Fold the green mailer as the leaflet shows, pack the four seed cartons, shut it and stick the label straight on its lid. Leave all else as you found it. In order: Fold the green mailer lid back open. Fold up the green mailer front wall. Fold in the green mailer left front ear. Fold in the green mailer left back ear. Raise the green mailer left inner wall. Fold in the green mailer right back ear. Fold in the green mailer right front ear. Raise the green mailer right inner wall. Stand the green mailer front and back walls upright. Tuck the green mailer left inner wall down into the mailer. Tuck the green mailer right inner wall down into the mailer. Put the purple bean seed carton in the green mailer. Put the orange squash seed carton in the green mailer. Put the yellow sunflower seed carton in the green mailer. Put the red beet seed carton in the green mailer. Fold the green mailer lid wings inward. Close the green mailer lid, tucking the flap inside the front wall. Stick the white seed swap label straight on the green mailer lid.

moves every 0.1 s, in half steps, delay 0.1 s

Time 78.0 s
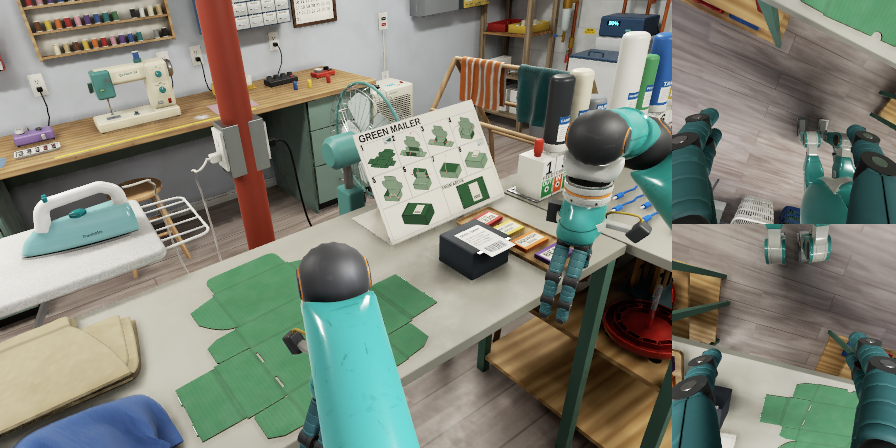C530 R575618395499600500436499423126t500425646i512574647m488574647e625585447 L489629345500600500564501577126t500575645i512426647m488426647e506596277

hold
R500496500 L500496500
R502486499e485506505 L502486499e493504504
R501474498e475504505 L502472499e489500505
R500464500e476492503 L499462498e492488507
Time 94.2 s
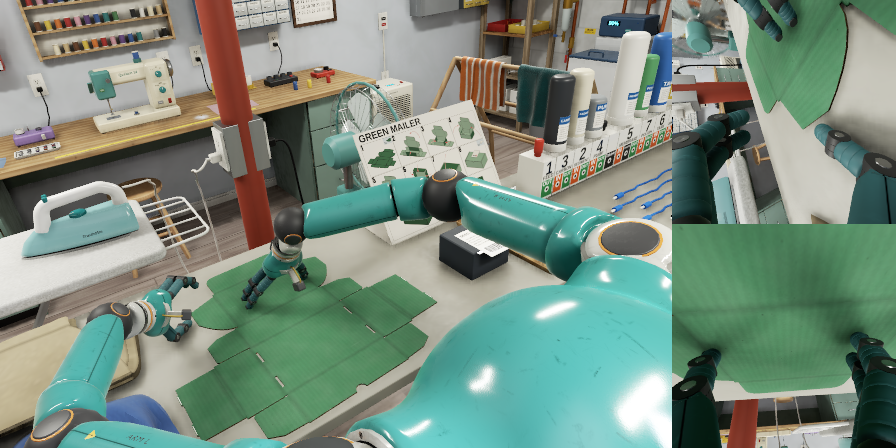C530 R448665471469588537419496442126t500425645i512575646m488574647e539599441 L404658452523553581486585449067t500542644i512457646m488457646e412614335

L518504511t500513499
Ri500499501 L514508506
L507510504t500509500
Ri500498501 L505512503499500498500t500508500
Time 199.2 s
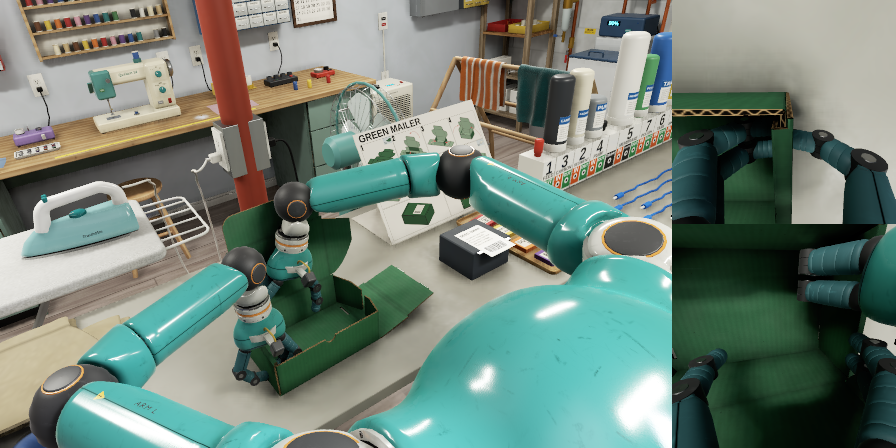C530 R459651430480597489420477445123t500432645i512572645m488572645e545590444 L452666404503600495413500451006t500512629i512489630m488490630e414605342

Ri500477506m500479505
Ri500476506m500479505
Ri500476505m500478504 Lt500499500i500503498m500501499
Ri500475505m500478505 Li500501499
Ri500474505m500478505 Lt500501500i500499500m500499500
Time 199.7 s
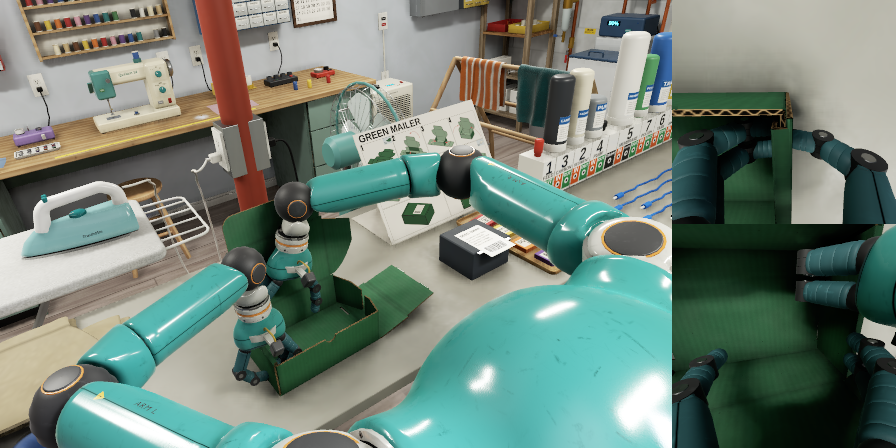C530 R458651430479597489420477445122t500432645i512571646m488570646e545590444 L452666404503600495413500451006t500512629i512489630m488490630e414605342

Rm500477505 Lt500502500i500498500m500498500
R510534505i500474504m500477504 Lt500503500i500497500m500497500
Ri500473504m500477504 Lt500503500m500497500
Rm500477504 Li500498500
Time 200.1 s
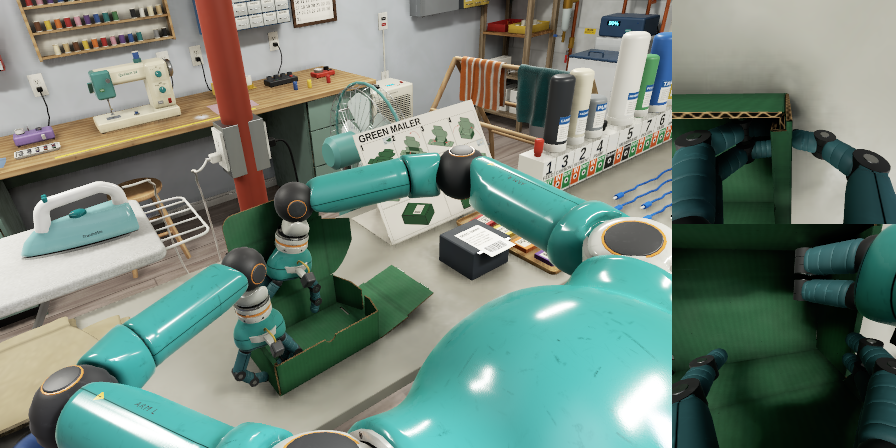C530 R458651430479597489420476445120t500432645i512570646m488569646e545590444 L452666404503600495413500451010t500514629i512486630m488488630e414605342

Ri500473504m500477504 Lt500502500m500498500
Rm500477504
hold
Li500500501m500499501
Ri500473504
Ri500472505
Rm500476504
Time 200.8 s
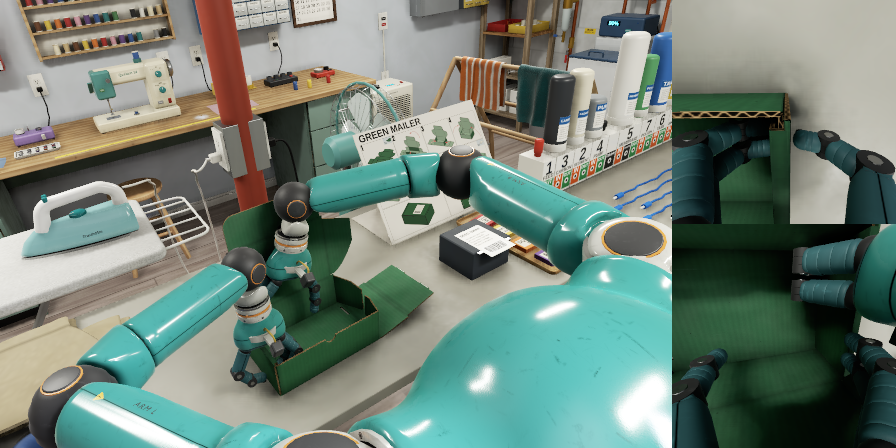C530 R458651430479597489420476445119t500432645i512568646m488568646e545590444 L452666404503600495413500451015t500517629i512484631m488485631e414605342

hold
hold
Ri500472504
Ri500471504
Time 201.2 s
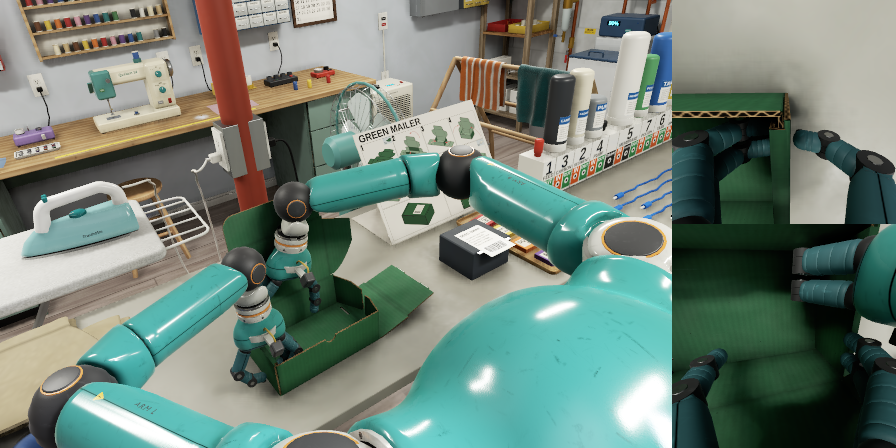C530 R458651430479597489420476445119t500432645i512568646m488567647e545590444 L452666404503600495413500451015t500517629i512484631m488484631e414605342

L499502502
hold
L499502504
hold
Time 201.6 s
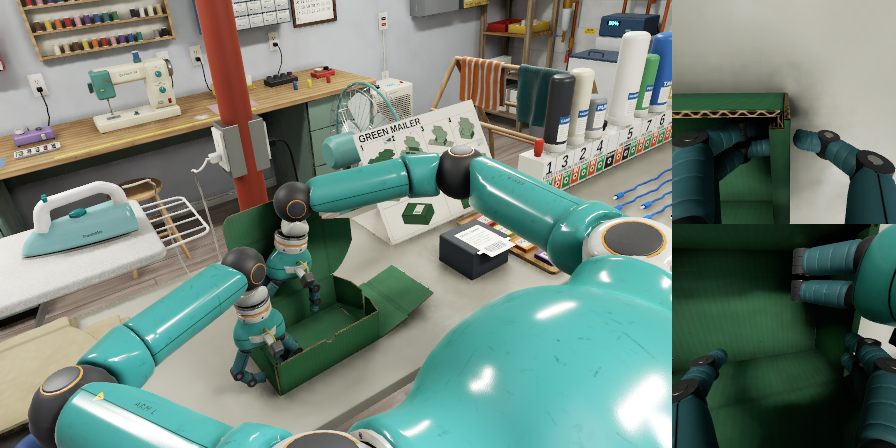C530 R458651429479597489420476445119t500432645i512568646m488567647e545590444 L452666404503600495413500451015t500517629i512484631m488484631e414605342

L499502502
Ri500471504 Lt500501500i500498500m500498500
R511530507i500470504 Lt500504500i500496500m500496500
R507524504 L499502502i500496500
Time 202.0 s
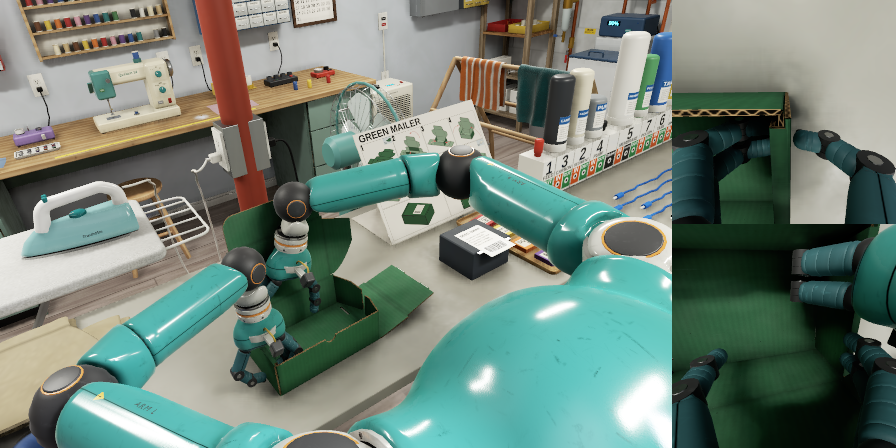C530 R458651429479597489420476445118t500432645i512568646m488567647e545590444 L452666404503600495413500451017t500517629i512484631m488483631e414605342

R505518503
R505514503
R506510505i500475503m500482503 L503496495500494500500
R502506501i500477503m500499501 L506492486500486500500t500501500i500499500m500499500
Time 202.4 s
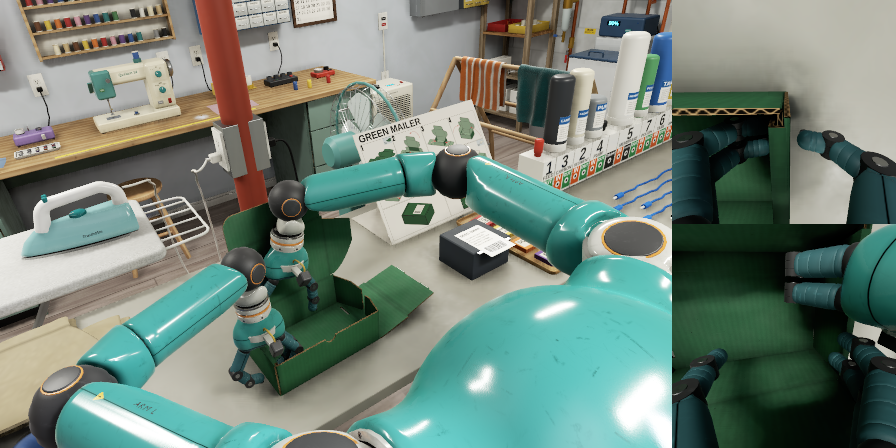C530 R457649429481598490419479445108t500432645i512562648m488550650e543589443 L452666404503600495413500451023t500521629i512480631m488481631e414605342

R500500500i500482502m500515497 L505484488500488500500t500508501i500492500m500492500
R493482496i500515498m500518496 L503476495500494500500m500492500
R494468495i500523497m500514497 L500472500
R497452497i500521496e494468493 L498472501t500503500
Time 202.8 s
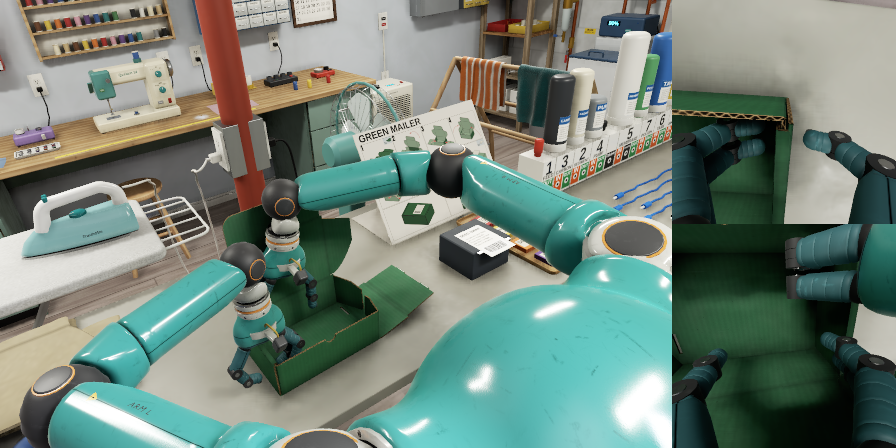C530 R457648429486599492418484445108t500432645i512551650m488562648e541588442 L453661402503600496417500445036t500527630i512474631m488474631e413603341

R525452505500512500500e526466509 L498472501e499478502
R564470519498526501500e569474529 L500472500t500499500i500501500m500501500
R587480526495532504500 L499460504t500503500i500496500m500496500
R594484528495534504500 L497442511501500502500t500500499i500499500m500499500
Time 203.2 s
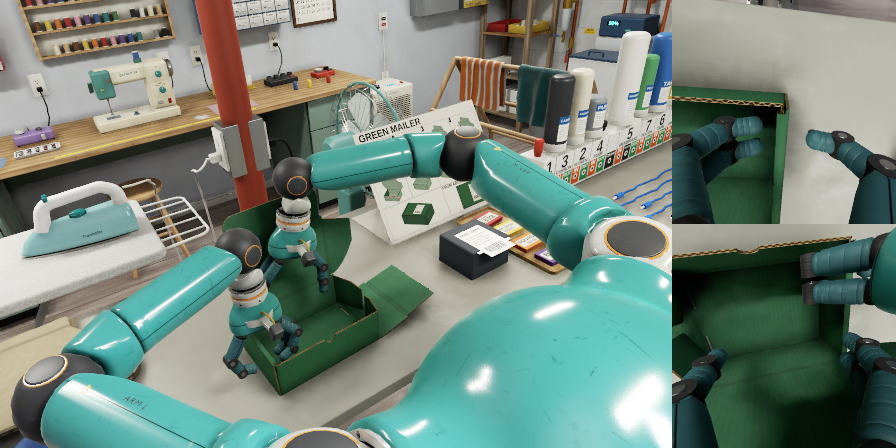C530 R466639431484599494412483456118t500432645i512566647m488567647e547581444 L453655402503600496417500445039t500529630i512473631m488473631e413599341

R590486528497534503500 L503444518504500499500t500506503i500491506m500491506
R583488527497534505500 L515456529507500496500t500509510i500486514m500486514
R578496529498534507500 L525472536508500493500t500513514
R572502531498534509500e591492504 L536480544512500492500
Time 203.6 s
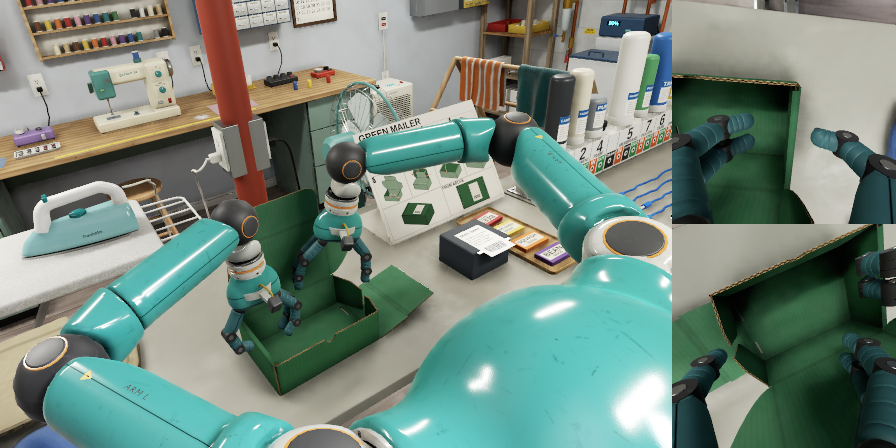C530 R484636438478598496405478480118t500432645i512567646m488567647e569579450 L454644408505600499417504445059t500536636i512460641m488460641e414594343

R569506529498534509500e589494499 L538484545512500492500
R567506530500534508500e584496494 L538486545512500490500t500504502
R567506530500534508500e580496489 L539484547514500490500t500500499
R567508528500532508500e579498485 L538486545514500490500t500500499
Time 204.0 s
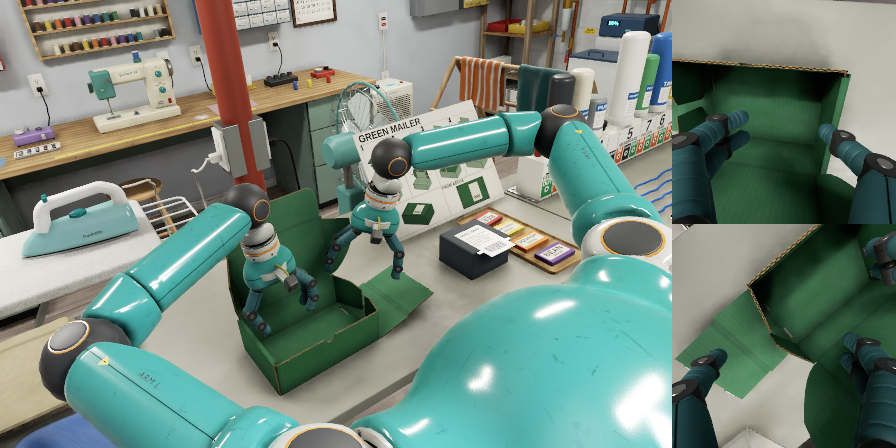C530 R499636445471596503405471505118t500432645i512567646m488567647e589578450 L463640418511599508417514445071t500545645i512457645m488457645e417594349

R567508530500532508500e582498480 L538486545512500490500
R565506531500532508500e576492475 L538486545512500490500
R548506521500524506500e553496480 L526492532508500493500
L510494514
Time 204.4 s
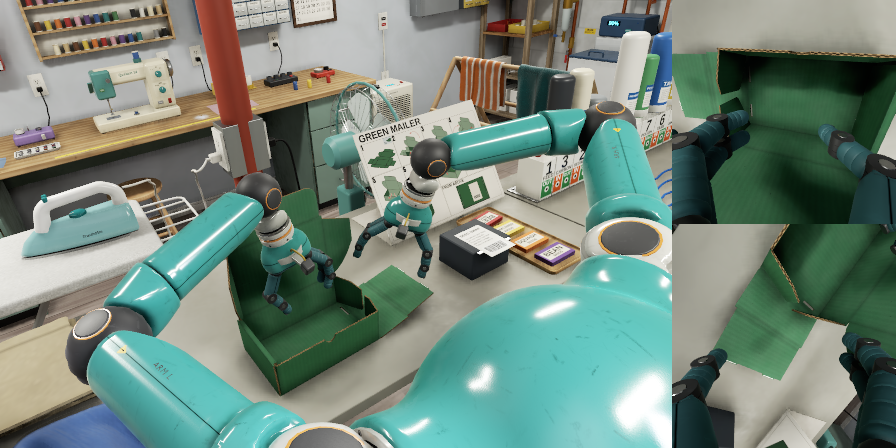C530 R514638451466594511411465527118t500432645i512567646m488567647e607577446 L471637428518597517419525447070t500544644i512457645m488457645e422594355

hold
hold
hold
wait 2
R502500499 L501502498
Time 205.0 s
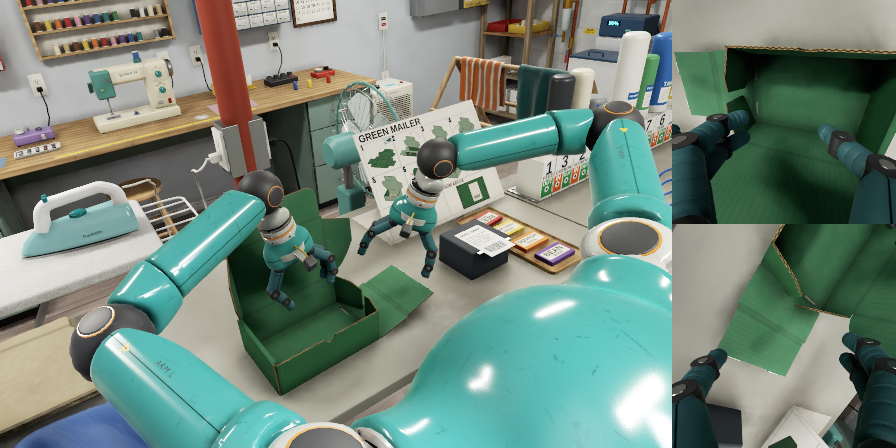C530 R515638452466593511411464529118t500432645i512567646m488567647e610577445 L472636428519597518419525447070t500544644i512457645m488457645e422594356

hold
L499500498
hold
L500500500
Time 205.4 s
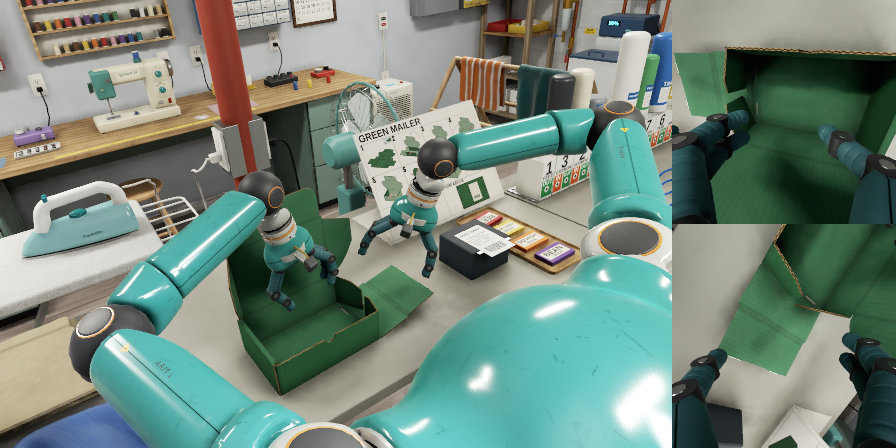C530 R515638452466593511411464529118t500432645i512567646m488567647e610577445 L472636428519597518419525447070t500544644i512457645m488457645e422594356

hold
Rt500499501i500502501m500502500
Rt500496501i500504501m500504500
Rt500495500i500506500m500506500
Rt500495500m500505500
hold
Ri500501500
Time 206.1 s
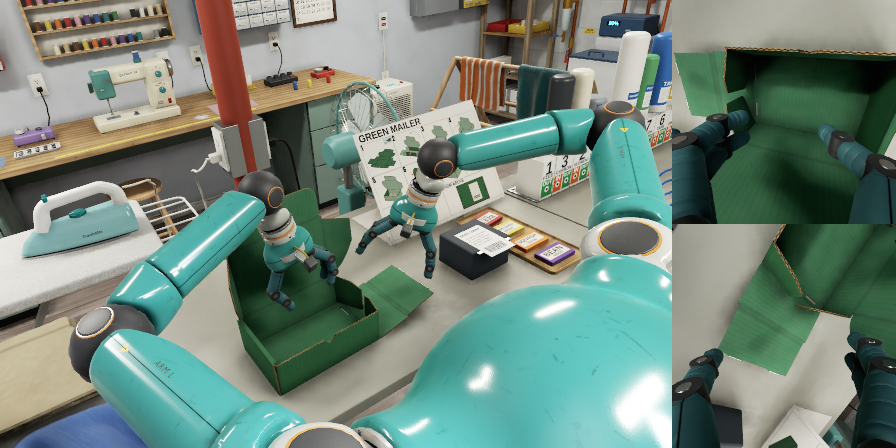C530 R515638452466593511411464529126t500425645i512573647m488574647e610577445 L472636428519597518419525447070t500544644i512457645m488457645e422594356

hold
hold
R501504498t500506500i500494500m500494500 L524508516511502503500t500506502i500494502m500494502
R505510496500502500500t500512500i500488500m500488500 L549516531523502506500t500514502i500486502m500486502
R508512498t500511500i500488500 L559520537527502507500t500513501i500487501m500487501
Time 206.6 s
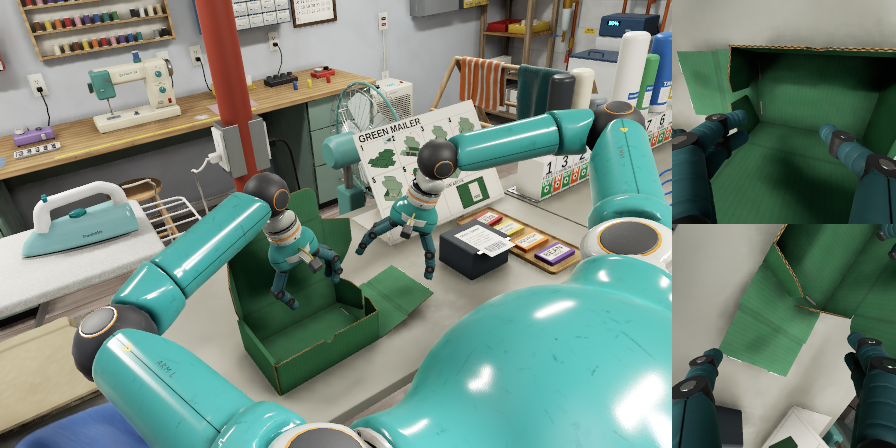C530 R515638451466593511411464529125t500428646i512570647m488570647e610577445 L475637431518596523418527450077t500548645i512453646m488453646e423595356

R507510496t500509499i500489499m500490499 L554520536525502507500i500491500
R505510494t500507500i500489500m500490500 L551524533525502507500
R505510496t500506500i500488500m500489500 L546530528523502506500
R505512496500502500500t500506500i500488500m500488500 L528548519514502504500t500501500m500499500
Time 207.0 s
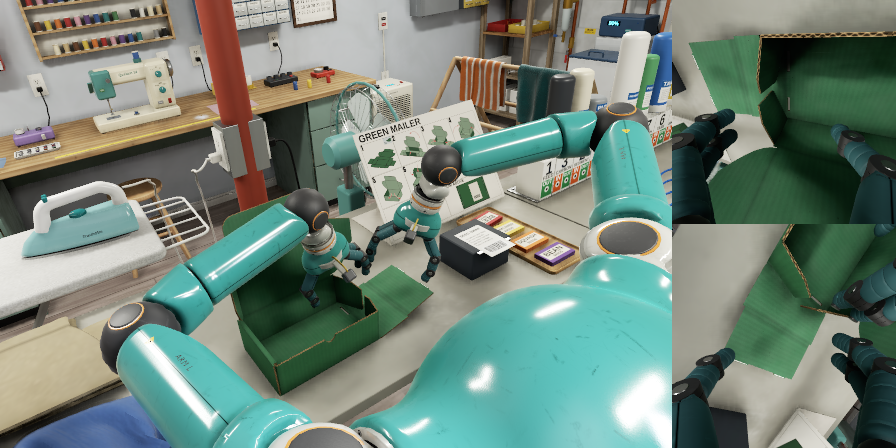C530 R516641450466593512412464530098t500441646i512555647m488556647e611577444 L487642439513590541416532457098t500558646i512442647m488443647e428598361

R505512496t500507500i500488497m500489499 L511562507e505528503
R505510496t500507500i500488491m500489494 L502560501497498505500
R505510496t500508500i500487485m500488489 L502546499496496507500
R507510496500502500500t500509498i500490488m500488486 L499534496496498507500
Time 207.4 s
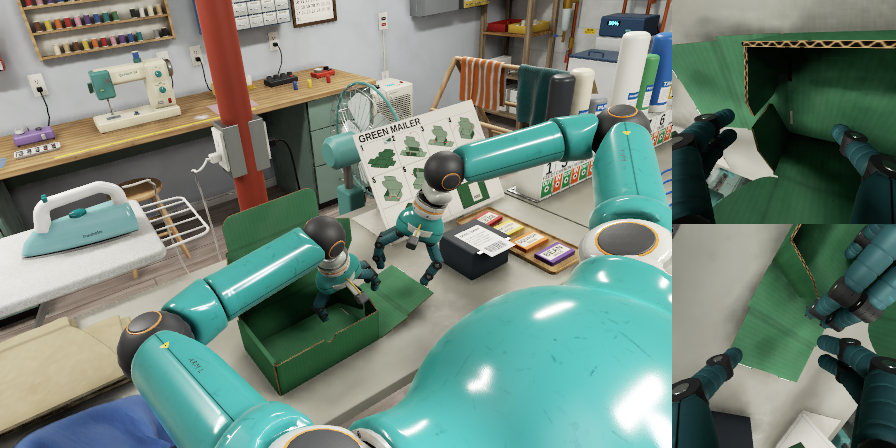C530 R518643450466593512412464531074t500449646i512538641m488541643e612578444 L490654440510590543415530457100t500559646i512442647m488442647e430604363

R507510496t500509494i500497493m500496493 L489530493495498506500
R505510496t500509490i500499497m500497494 L478518488
R505510496t500510487m500498497 L469508480
R505510494500502500500t500510493i500499499m500499499 L466504477
